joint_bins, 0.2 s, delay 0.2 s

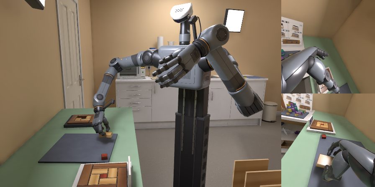R joints 6 83 -49 99 -49 21 138, 429 -287 57, -17 35 -92, 94 35 -5, 20, tips 17 21 108, 26 70 109, 6 45 64, -13 42 57. L joints 28 40 4 127 56 -86 99, 586 180 468, 25 -87 -43, -84 -42 35, 96, tips 17 13 122, 29 -106 123, 6 -107 125, -18 -107 121. Torso joints 799. Base. Camera 1163 552 524, -77 -61 -20, -62 78 0

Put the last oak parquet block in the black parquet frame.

88 125 164 129 151 126 120 12 128 128 128 128 128 128 128 128 128 128 128 128 128 128 128 128 128 128 128 255 128 128 128 128 128 128 128 128 128 128 128 128 128 128 128 128
